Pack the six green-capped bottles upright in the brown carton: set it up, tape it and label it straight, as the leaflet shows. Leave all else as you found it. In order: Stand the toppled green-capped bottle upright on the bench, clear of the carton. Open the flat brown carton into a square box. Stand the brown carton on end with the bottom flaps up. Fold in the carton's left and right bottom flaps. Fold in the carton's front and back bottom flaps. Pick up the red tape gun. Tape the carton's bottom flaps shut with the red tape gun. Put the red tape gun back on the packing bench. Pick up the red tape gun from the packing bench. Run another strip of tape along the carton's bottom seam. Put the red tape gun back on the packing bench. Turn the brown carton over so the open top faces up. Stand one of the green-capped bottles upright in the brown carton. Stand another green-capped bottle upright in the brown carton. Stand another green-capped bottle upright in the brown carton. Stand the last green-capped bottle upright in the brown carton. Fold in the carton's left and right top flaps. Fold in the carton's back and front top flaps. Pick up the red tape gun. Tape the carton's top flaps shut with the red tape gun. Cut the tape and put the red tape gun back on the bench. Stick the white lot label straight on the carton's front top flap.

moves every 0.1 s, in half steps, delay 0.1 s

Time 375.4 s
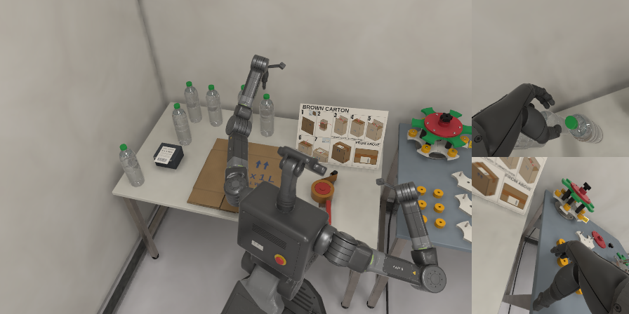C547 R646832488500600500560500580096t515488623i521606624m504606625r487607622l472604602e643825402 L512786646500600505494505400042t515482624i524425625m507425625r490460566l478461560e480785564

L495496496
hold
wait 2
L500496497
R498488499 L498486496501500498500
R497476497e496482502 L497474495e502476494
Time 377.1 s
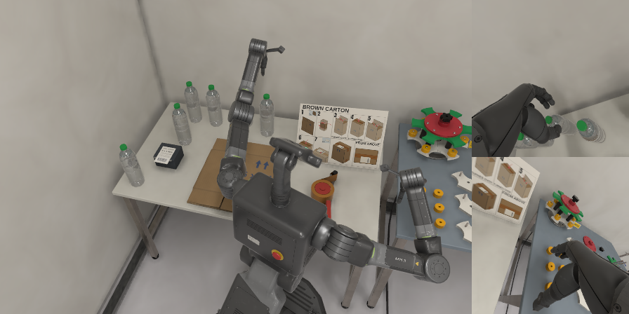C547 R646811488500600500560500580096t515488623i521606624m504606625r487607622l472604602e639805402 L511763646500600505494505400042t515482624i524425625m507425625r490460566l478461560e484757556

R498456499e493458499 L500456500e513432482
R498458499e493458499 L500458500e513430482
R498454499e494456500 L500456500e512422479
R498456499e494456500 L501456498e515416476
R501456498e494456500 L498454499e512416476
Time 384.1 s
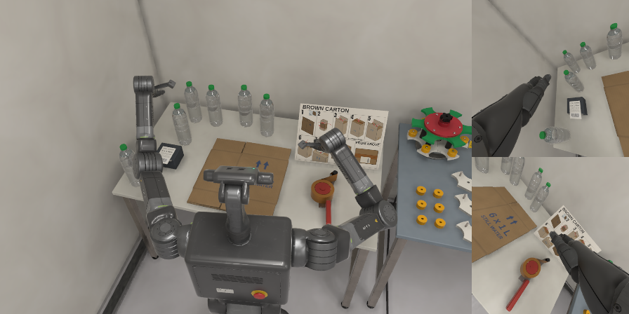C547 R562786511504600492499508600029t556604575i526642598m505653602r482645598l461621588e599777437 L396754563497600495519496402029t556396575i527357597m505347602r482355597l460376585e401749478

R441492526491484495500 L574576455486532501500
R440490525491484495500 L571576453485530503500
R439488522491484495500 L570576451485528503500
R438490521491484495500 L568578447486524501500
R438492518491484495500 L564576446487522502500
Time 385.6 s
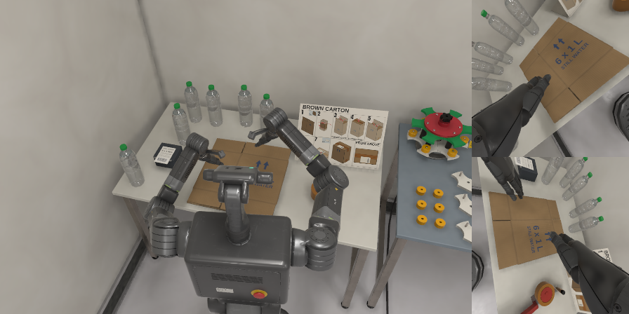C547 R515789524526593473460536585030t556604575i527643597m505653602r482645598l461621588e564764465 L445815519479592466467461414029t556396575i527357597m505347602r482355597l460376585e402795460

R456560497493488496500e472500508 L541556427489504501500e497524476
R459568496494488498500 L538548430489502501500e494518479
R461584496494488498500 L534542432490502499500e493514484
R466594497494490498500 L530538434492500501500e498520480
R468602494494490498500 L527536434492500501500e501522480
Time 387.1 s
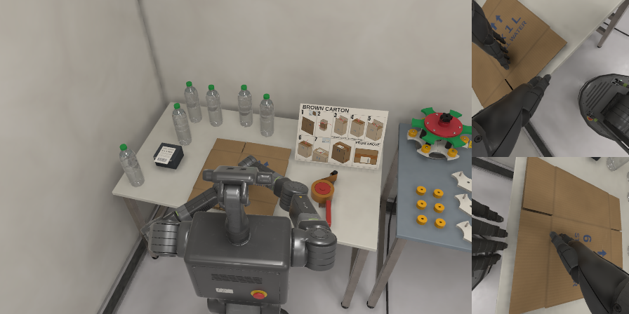C547 R492857521539587469445549568030t556604575i527643597m504654601r482645598l461621588e533781462 L465851479477583449466444424029t556396575i527357597m505347602r482355597l460376585e401808446

hold
R507524495m502496505
Rm503495506
hold
Rm504494507
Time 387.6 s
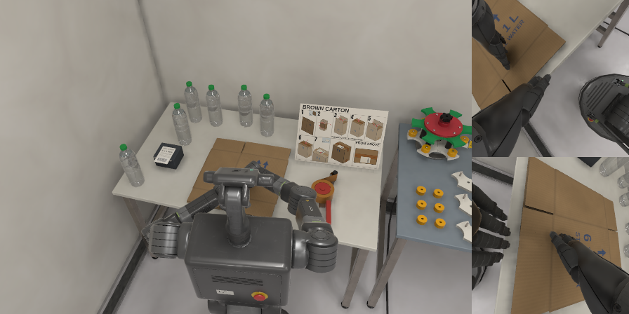C547 R493861520535590475443542570032t556604575i527644597m502659595r482645598l461621588e539784461 L466853479477583450466445424029t556396575i527357597m505347602r482355597l460376585e401808446

Rm504494508
Rm504493509 L500500506
Rm505492510 L501502508
Rm505491511 L501504508
Rm505491512
Rm505490512 L502500504
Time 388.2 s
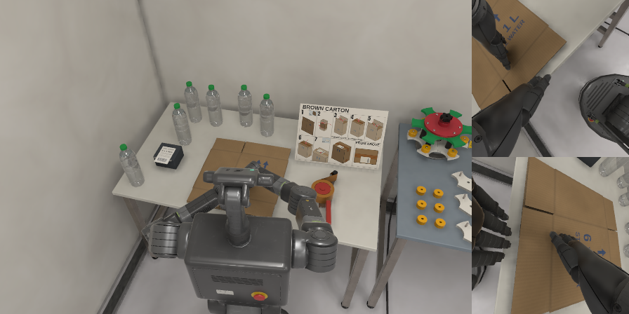C547 R493861520535590475443542571032t556604575i527644597m503658595r482645598l461621588e539785461 L466854479477583450466445424029t556396575i527357597m505347602r482355597l460376585e401808446

Rm505489513
Rm504487515
Rm505487515 L501512508498500499500
Rm505486515 L500528516
Rm505486516 L500530518497500500500
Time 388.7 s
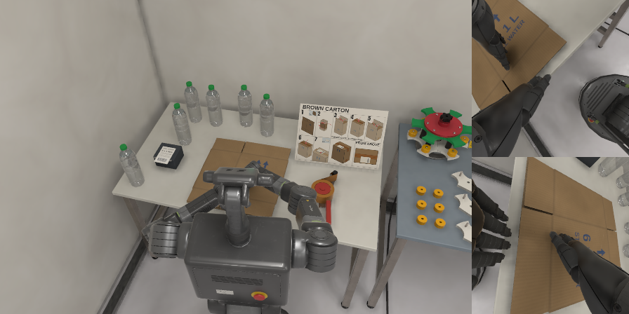C547 R493860521535590475443542571032t556604575i527644597m504657597r482645598l461621588e539784461 L466854480477583450466445424029t556396575i527357597m505347602r482355597l460376585e401808446

Rm505485516 L503518521
Rm505485516 L505506522m500499499
L503504524m500499498
L501510517507500495500m499499498
L500520506519498490500r500499500
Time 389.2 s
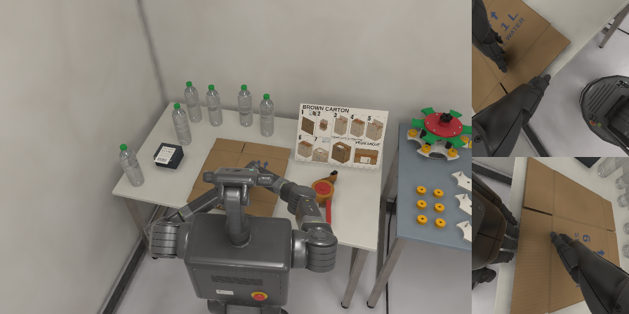C547 R492860521535590475443541571031t556604575i527644597m503656599r482645598l461621588e539784461 L467858484477583449465444424029t556396575i527357597m505348604r483356598l460376585e404808447

Rm506485515 L497528497527496486500r500497497
L497532497529496485500m498493493r500496496
Rm507484515 L496530499529498485500m498493492r500497496
L497530497530498483500m498492491r499496495
Rm507482516 L497530500530498483500m497493492r499496494
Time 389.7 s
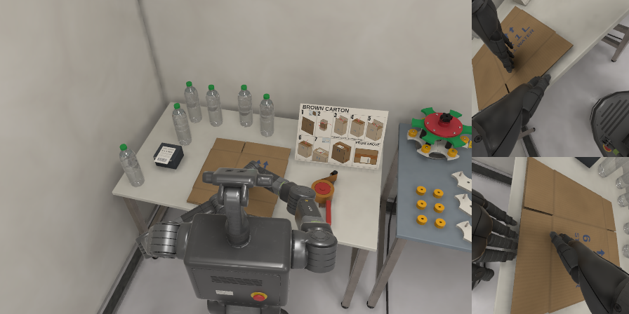C547 R492860521535590475443542571031t556604575i527644597m503656599r482645598l461621588e538784461 L466864483489595471462469413027t556396575i527357596m506351607r483358602l460376585e395811436

Rm507480518 L499530502530498483500m497492491
Rm507481517 L500528506530498486500m497492491r500497496
L501526508530498486500m497491489
L501528511531498485500r500498497
Rm507481517 L501528514531500485500m497490488
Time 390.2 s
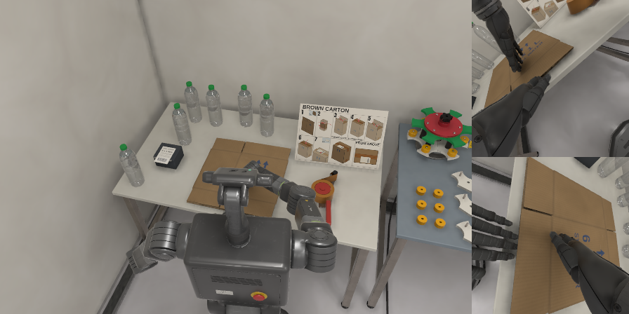C547 R492860521535590475443541571031t556604575i527644597m503655599r482645598l461621588e538784461 L467872483503600498460500408027t556396575i527357596m505351606r483357600l460376585e389813421

Rm508481518 L503526515530500486500m497489487
Rm508478520 L505522519526498488500m497489486
L504516527518498491500
Rm508479519 L504508535m496488483e512506505
Rm510478520 L503500534503498500500m495490486e506500521
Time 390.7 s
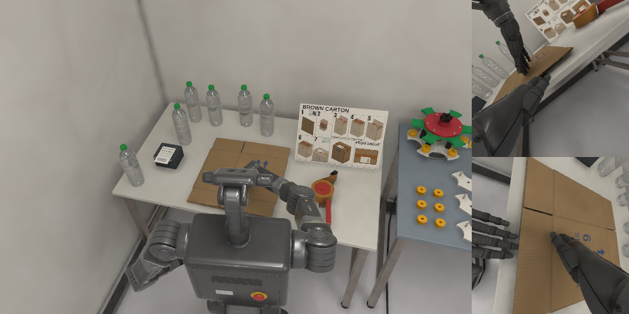C547 R492860521535590475444542571031t556604575i527644597m502657598r482645598l461621588e538784461 L467879485514596522461526411029t556396575i527357596m506348604r483358601l460376585e391817408

Lm494490486
Rm512477522 Lm493490485r499497496
Rm513476523 Lm492490485
Rm513475523 Lm491491486r499497495
Rm514474524 Lm491492487r499497495
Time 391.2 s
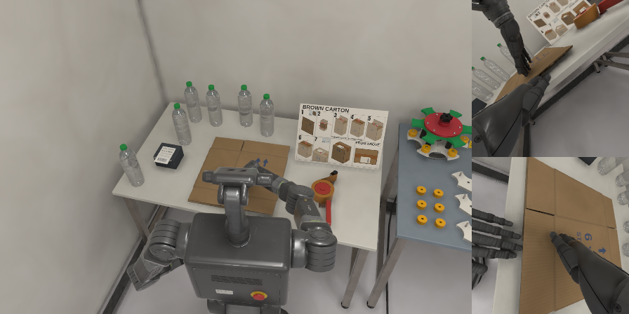C547 R492860522535590474445542572032t556604575i526644597m499658596r482645598l461621588e537784461 L468880487514596524461528412030t556396575i527357596m508345601r483357600l460376585e392818409

Rm514472525 Lm490492487r499497494
Rm515471525l499502497 L502490504494496500500m489493487r500497496
Rm515471526 L502484486490494502500r500498497
Rm516470525 L501476477484492507500m494495491
Rm516470525 L501468483477494512500m497496491
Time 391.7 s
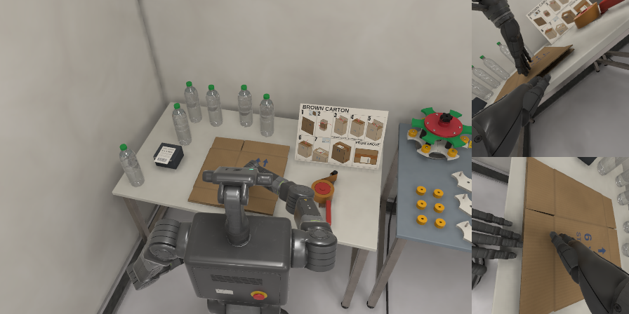C547 R492860522535590475445542572032t556604575i526644597m500657597r482645598l460621588e537784461 L468879486513597522462525411031t556396575i527357596m499343597r482357600l460376585e391817409

Rm516469525 L504460495470498514500m500497494
Rm516469524 L504462501466502516500m506502503r500497497
L503462505466502516500m507503505
L503462505465502517500m506503504
L505460504463502516500m503502503r500498497
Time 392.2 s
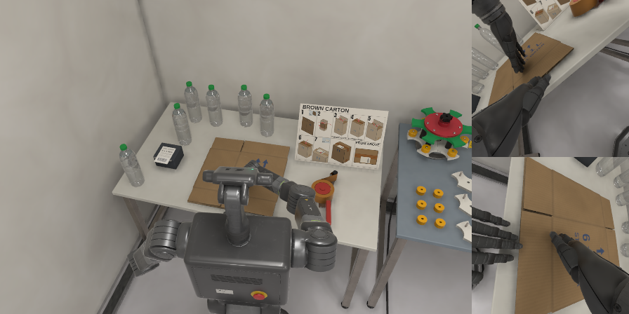C547 R492860522535591475444541572030t556604575i526644597m504655601r482645598l460621588e538784461 L468870483501600496462497407031t556396575i527357597m501344599r482355598l460376585e390814422

L505462504463500516500m502501501r500499498
L503462505465500517500m501498498r500500499
Rm513469523 L503462505465502517500r500501501
L502462504465502517500m500498498
L502462504466502516500m500498497
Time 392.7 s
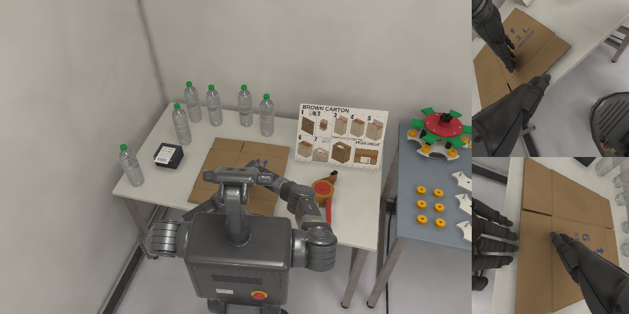C547 R492860522534591475444541572030t556604575i526644597m505655601r482645598l460621588e538784461 L468860483486592464464462415029t556396575i527357596m505346602r482355596l460376585e399812438

L503470503474500512500
Lm500500499
Lm500502502
hold
Lm500501501
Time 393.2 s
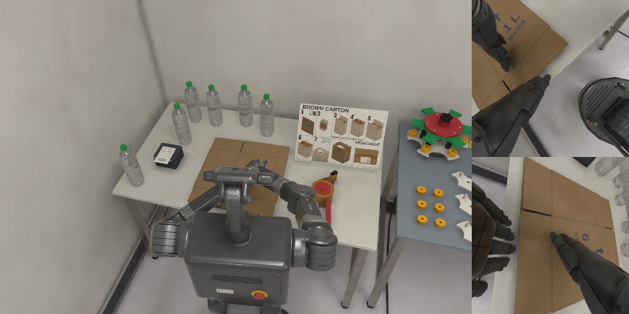C547 R492860522534591476444540572030t556604575i526644597m505654601r482645598l460621588e539784461 L468853483479583448468444424030t556396575i527357596m505346601r482355597l460376585e405809446

Rm512469523
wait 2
L501500498
hold
Rm511470522 L500500500
hold
L500504500
L499518502499502502500
Rm511470522 L499528504
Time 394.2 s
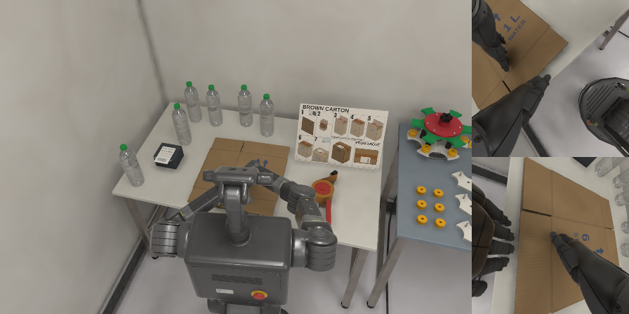C547 R492860522534591476444540572030t556604575i526644597m505654601r482645598l460621588e538784461 L468854483479583448468444423029t556396575i527357596m505347602r482355597l460376585e405810446

L502522510
L506510515
L506502518m500500501
L504504517503500500500
L502514507514498493500m499499499
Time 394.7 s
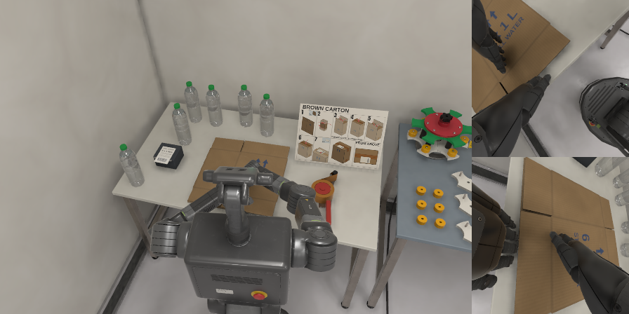C547 R492860522534591476444540572030t556604575i526644597m505654601r482645598l460621588e538784461 L468858485478583449467444424029t556396575i527357596m505347603r482355597l460376585e407810447

Rm511470522 L498524499524498487500m499499498e462508468
L497530495529498485500m499495494r500496496
L497530495530498486500m499495495r500496495
L497530495530498486500m499495494
L498528496530498483500m499494493r499497496
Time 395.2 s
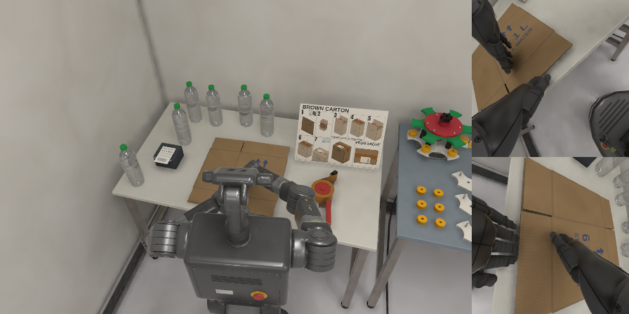C547 R492860522534591475444541572030t556604575i526644597m504654601r482645598l460621588e538784461 L468864485488594468464465413027t556396575i527357596m505351607r483358601l460376585e399812438

L498528499530498483500m498495494r499496495
L502528501531498485500m498493492r499496495
L500526506533498486500m498493492r499497496
L502526510533500486500r499497497
L504524511533500486500m498493492r499498498
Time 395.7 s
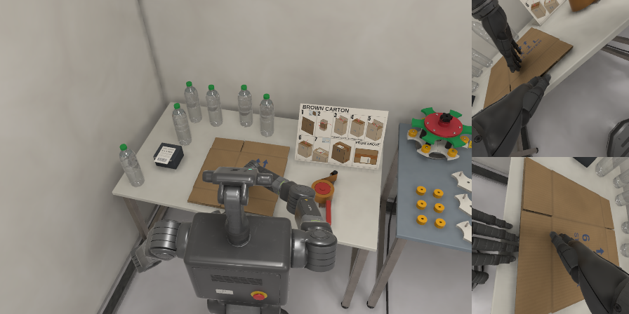C547 R492860522534591476444541572030t556604575i526644597m504654601r482645598l460621588e538784461 L468872484501600496462496407028t556396575i527357596m505350605r482355597l460376585e391815423

L504524514533500486500m498492490
L504522517530500486500m498491489r500497497
L505518519525500489500m498490488
L505510528
Rm512471522 L506504536505498497500m498489487r500499498
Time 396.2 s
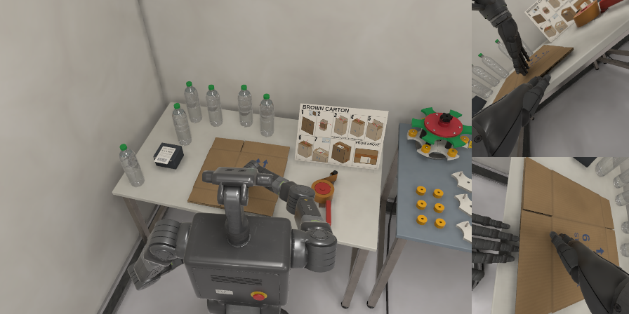C547 R492860522535591475444541572030t556604575i526644597m504654601r482645598l460621588e538784461 L469879486513597522463525411028t556396575i527357596m505350606r482354596l460376585e393818409

L504498535m498491488r500501500
Rm513471522 Lm495489484r500500499
Lm494490485r500501501
L500494518m493490486r500501502
Lm493490486
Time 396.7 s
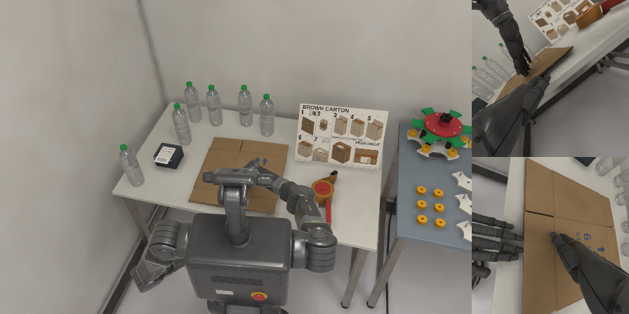C547 R492860522535591475445541573030t556604575i526644597m503654601r482645598l460621588e538784461 L470880488514596525463529412029t556396575i527357596m508348604r482354595l460376585e394819408

L501492514496498502500m492490486
Rm514470522 L501488496493496502500e492494509
L501480480489492504500m491490485e487494502
L501472477481494507500
L502466486474498512500
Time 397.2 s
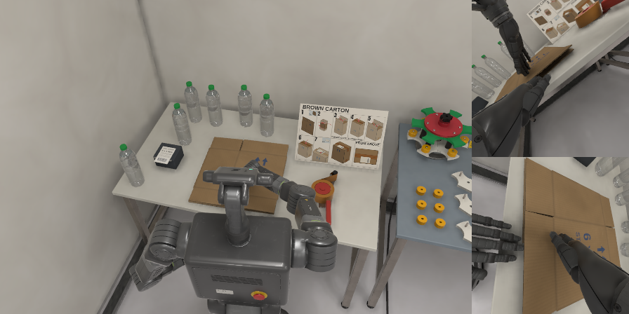C547 R492860522534591475444541573030t556604575i526644597m504653602r482645598l460621588e538784461 L470878486512597522465525410032t556396575i527357596m502342596r482355598l460376585e393818409

L503462497467500514500m503502503
L503462503463500516500m505505507
L503460505463500516500m505505507
L505458504463502516500
L505458504463502516500m501499499
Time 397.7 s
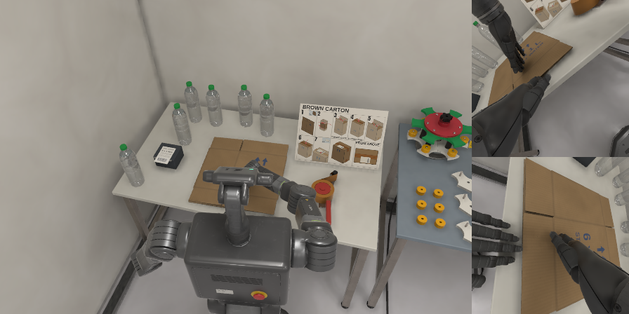C547 R492860522534591476444540573030t556604575i526644597m504653602r482645598l460621588e539784461 L469869484500600494464494407030t556396575i527357596m504345601r482355598l460376585e393815423

L503460505463502516500m500498498
L503462505465502517500
L503462505465500517500m500499498
L503462505462500517500m500500499
Rm513472521 L503466505466502516500m500501501
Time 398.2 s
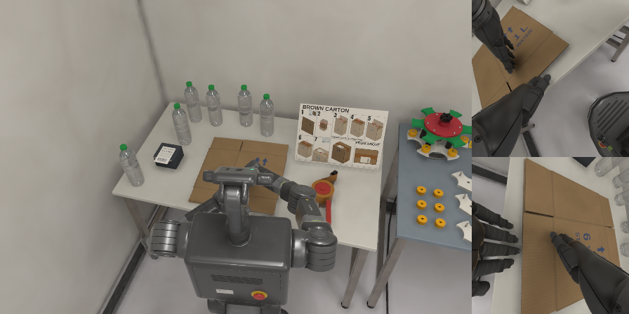C547 R492860522534591476444540573030t556604575i526644597m504653602r482645598l460621588e539784461 L470858483486591462467459415030t556396575i527357596m504345600r482355598l460376585e402813439

L502478504479502509500m500502502
hold
Lm500501501
L500500500
R508518478 L500498500
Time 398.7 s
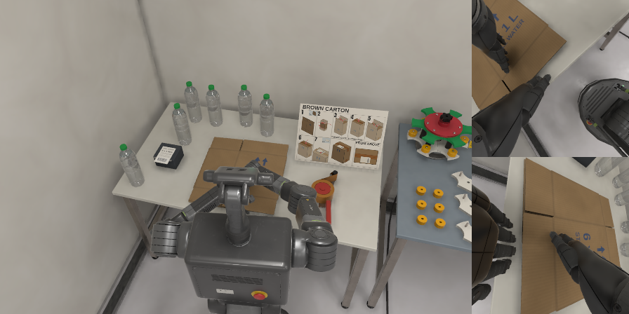C547 R492860522534591476444540573030t556604575i526644597m505653602r482645598l460621587e539784461 L470853483479583448469444423029t556396575i527357596m504347602r482355598l460376585e408811446

R503494490 L501494498
R499470504479492488500 L500484497502498501500
R509468518482490487500m509475517 L498462490
R515478523486488491500m504483509 L498456487
R515504510m498498501 L501490496
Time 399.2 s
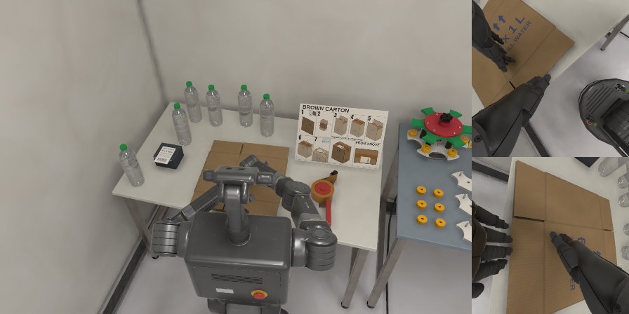C547 R492856525538588472443547568018t556604575i527644597m517629621r482645598l460621587e532780462 L469850483479583448470444423029t556396575i527357596m504347602r482355598l460376585e407810446

R515532494m493518489 L505528504500498500500
R520544483m490525484 L505538507
R526556475m487534477 L505528507500500500500
R529556478m486536474 L504516508
R502506510497500500500m490537472 L499502510
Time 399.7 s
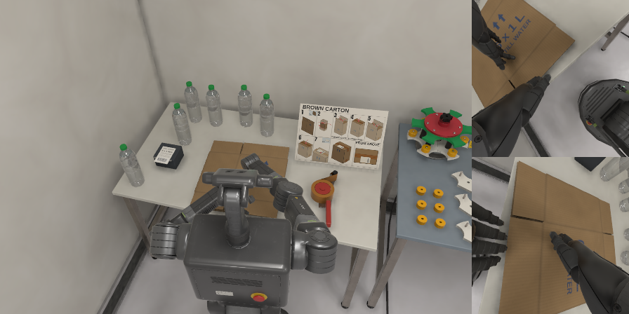C547 R493857527537590476439544566014t556604575i527644597m515621624r482645598l460621587e527779462 L470853482480583448471445422029t556396575i527357596m504347602r482355598l460376585e408811446

R498506514m489539467
R495498509495502493500m494512486
Rm499499502 L500496494
Rm501494508
Rm502496506
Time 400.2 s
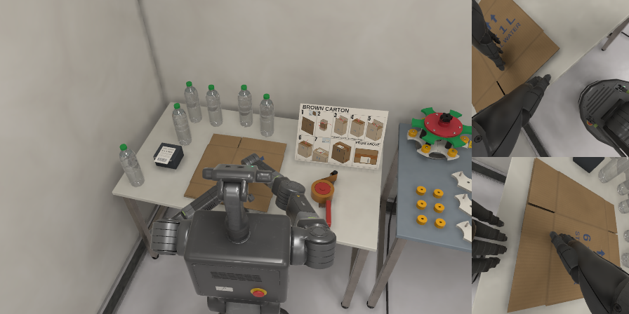C547 R492858529536590476438543566033t556604575i527644597m502659595r482645598l460622587e529780462 L469853484480583448470444423029t556396575i527357596m504347602r482355598l460376585e408811446

R510496495 L505498497 B499500501
R514498496498502499500m500499501 L507500501499502502500 B500500504
R521500494498504499500 L513500500500504500500 B502500508
R525500492500506500500 L519498495500504500500 B503500512
R532498490500506500500l500502497 L522498492500506500500 B503501515
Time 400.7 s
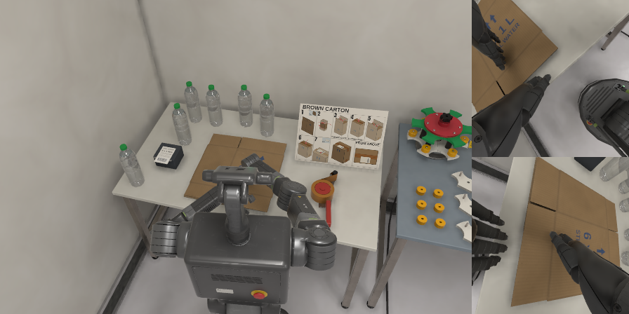C547 R493858528538589475439544566030t556604575i527644597m504654602r482645598l460622587e530781463 L470853483480583448470444423029t556396575i527357596m504347602r482355598l460376585e408811446

R537498487500508500500 L525498492500508500500 B504501518
R541498485500508500500 L526498493500508500500 B504501520
R543498486499508502500 L529498493500508500500 B504501521
R544498488499510502500 L531498495500508500500 B504501521
R543498486500510500500 L531498492500508500500 B504501521
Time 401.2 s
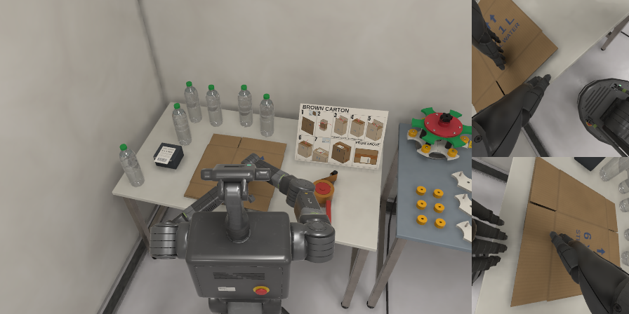C547 R493858528537589475439544566030t556604575i527644597m504653602r482645598l461621587e539784468 L470853483480583448471444423029t556396575i527357596m504347602r482355598l460376585e409811444

R543498486500508500500e551502496 L529498493500508500500 B504501521
R540498487500508500500e545500496 L528500492500508500500 B504501520
R536498488500508500500e541500495 L525498495500508500500 B504501519
R532500487500506500500 L522498495501508498500 B504500516
R526498491500504500500 L518498494 B503500513
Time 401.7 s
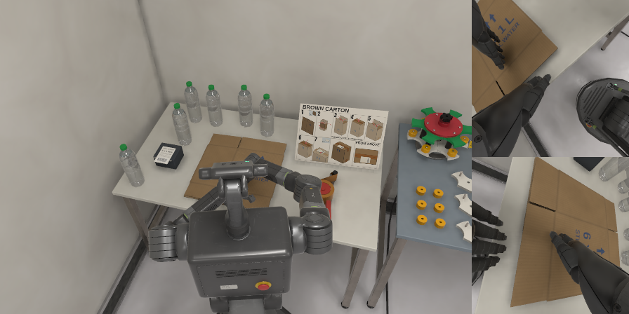C547 R493858528537590475439544566030t556604575i527644597m504653602r482645598l461621587e546785474 L470853483480583447471444423029t556396575i527357596m504347602r482355598l460376585e410811443

R521498494500504500500 L512498495500504500500 B502500510
R512498495 L508498496 B501501507
hold
hold
hold
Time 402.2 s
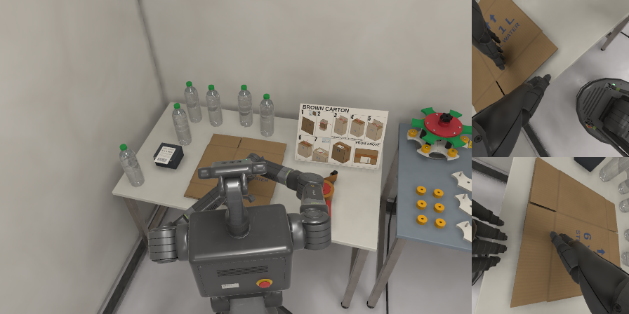C547 R492858528537590475438544566030t556604575i527644597m504653602r482645598l461621587e548785476 L470853483480583447471444423029t556396575i527357596m504347602r482355598l460376585e411811442

hold
R491496526495504496500 L478500513500504500500
R482494553491510492500 L457500529500508500500
R481498547494510492500 L454500529501508498500
R492512519497506495500 L469502518
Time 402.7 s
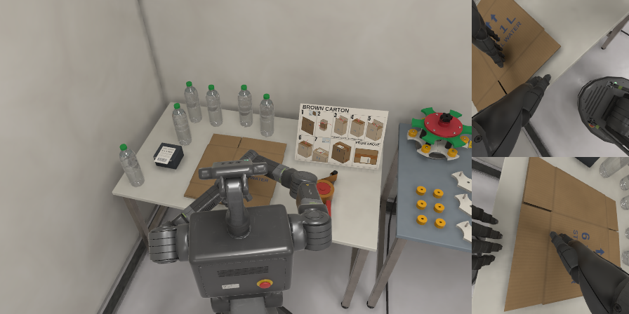C547 R491857533538588471442548566030t556604575i527644597m504653602r482645598l461621587e538783478 L466853486478583448468444424029t556396575i527357596m504347602r482355598l460376585e408810443

R506524500 L486500507
R514536486
R517538483495500496500
Rm501496505
Rm501496506
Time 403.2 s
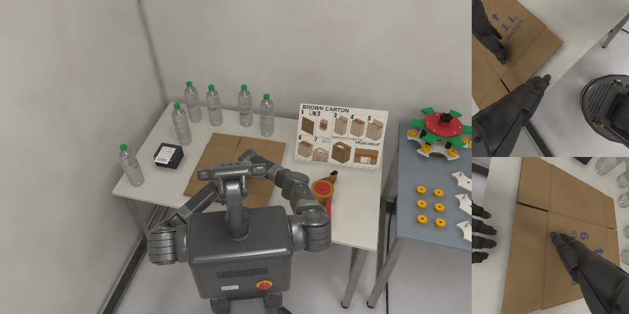C547 R490860536537589473443544569032t556604575i527644597m503659595r482645598l461621587e535784477 L462853488478583449467445424029t556396575i527357596m504347602r482355598l460376585e406809443

Rm502494507
Rm502494507
Rm502493508
hold
Rm502493509 L500500506
Rm502492510
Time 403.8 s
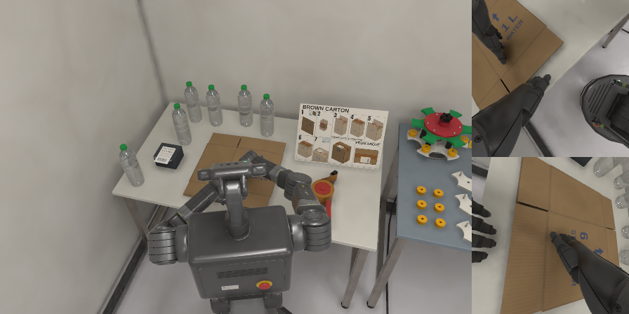C547 R490860536535590474442543570032t556604575i527644597m504658596r482645598l461621587e537784477 L461853488478583449467445424029t556396575i527357596m504347602r482355598l460376585e406809443

hold
Rm502491511
Rm502490512
Rm502489513 L498504506500502500500
Rm502488514 L494520516
Rm502487514 L492532528499502502500
Rm502486515 L498528530
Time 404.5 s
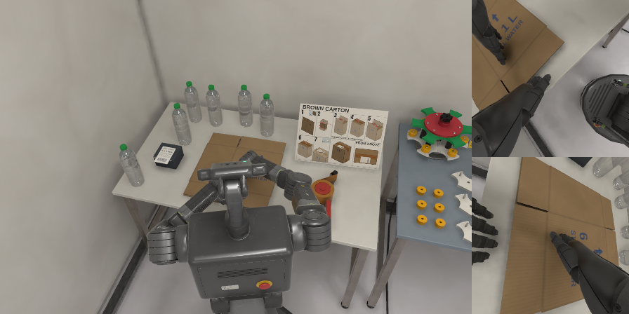C547 R490860536535590475442542570032t556604575i527644597m504657598r482645598l461621587e537784477 L461855490477583449466445424029t556396575i527357596m504347602r482355598l460376585e406809443

L502514528
Rm502486515 L505504525
Rm502485515 L503502521501500498500
Rm503485515 L502502510514500493500r500499499
Rm503484516 L499504502524498487500r500499498
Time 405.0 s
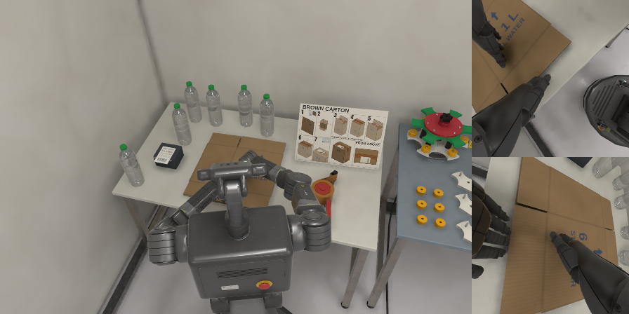C547 R489860536535590475442542570031t556604575i527644597m504656599r482645598l461622587e536784477 L461858496477583450466445424028t556396575i527357596m505350605r483357600l460376585e409808446

Rm503485515 L497506497531496482500m499495495r500499498
Rm503484515 L497508497532496480500r500496495
L498512499534496481500r499496496
Rm504483515 L500514500535498483500m498493491
Rm504483516 L500514503535500483500m498492491r499496495
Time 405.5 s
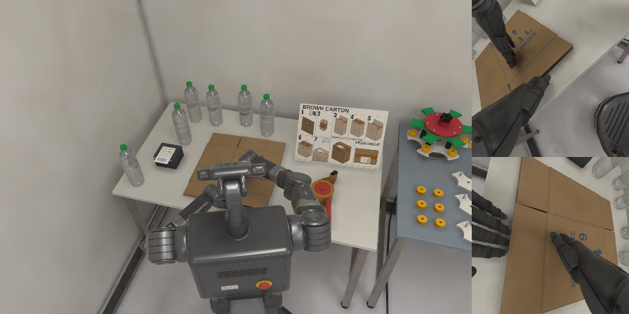C547 R489860536535590475442542570031t556604575i527644597m504655600r482645598l461622587e536784477 L461862494490595472462470413027t556396575i527357596m505351607r483358600l460376585e400813433

Rm504482516 L500514506535500483500m498492490
L501516508537498484500r499496494
Rm504482517 L502516510537500484500m498493492r499496495
L502518513537500481500m498491489r499496495
L503518515538500483500m498491489r499496495
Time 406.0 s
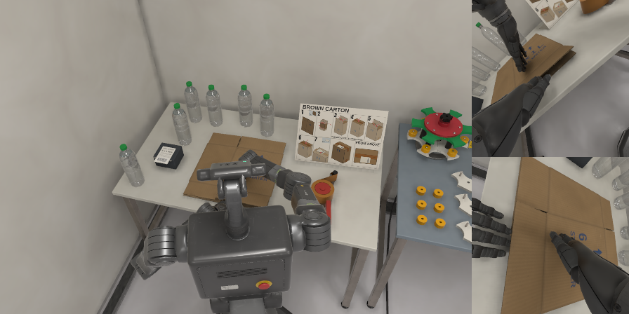C547 R489860537535590475442542570030t556604575i527644597m504655600r482645598l461622587e536784477 L461868495503600501460502408028t556396575i527357596m505350605r482356598l460376585e393817418

Rm504481517 L506518518537498484500m498492489
Rm504481518 L506516518534500484500m497497495r499497496
L504508511522500490500m497497495r500499499
Rm504480518 Lm498494491r500499500
Rm504480518 L502496504m499493489
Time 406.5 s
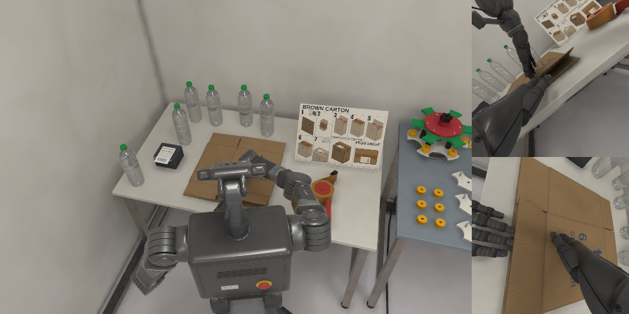C547 R489860537535590475442542570030t556604575i527644597m504655600r482645598l460622587e536784477 L462873498515595527462531413029t556396575i527357596m504347603r482354595l460376585e395820406

Lr500499499
Rm504480518 L502498507m500493489r500498498
L503502515m500493488
Rm504479518 L505508525500500500500m500493488r500499499
L507512532m500494489
